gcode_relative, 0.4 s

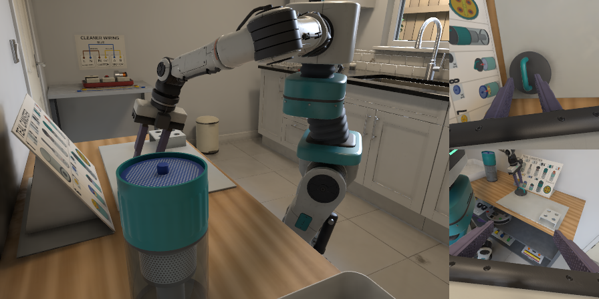R 313 -262 336, 19 85 -48, 97 -24 -4, 128. L 423 470 102, 33 8 -94, -64 -71 -29, 44. Camera -69 1130 429, 34 -87 -34, -93 -37 1

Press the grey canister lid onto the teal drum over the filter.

T2 G91 G1 X13.4 Y2.7 Z-36.9
